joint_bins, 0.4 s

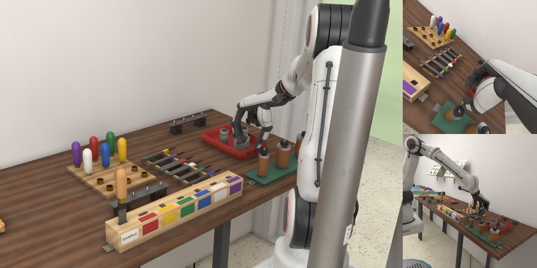R joints 48 12 110 36 53 -103, 524 -315 910, 6 1 -100, 99 15 6, 38, tips 21 40 176, 34 98 178, 9 99 178, -14 57 94, -30 55 84. Torso joints 419. Base. Camera -352 689 1512, 68 -62 -40, -66 -75 4

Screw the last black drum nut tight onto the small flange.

141 117 142 127 136 113 79 128 124 129 128 128 128 128 128 128 128 128 128 128 128 128 128 128 128 128
